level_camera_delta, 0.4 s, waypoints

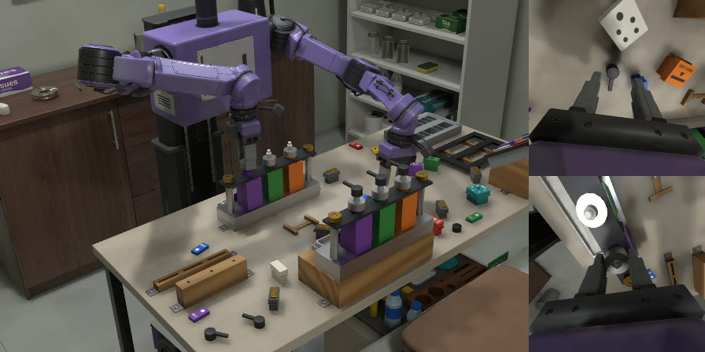R -79 759 1501, 0 100 0, 39 0 -92, 35. L 295 864 1526, -15 98 -9, -85 -18 -50, 48. Base. Camera 926, -2 47 88, 100 5 0

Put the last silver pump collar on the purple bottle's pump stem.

R500504500500500500490 L500500500 B500500500
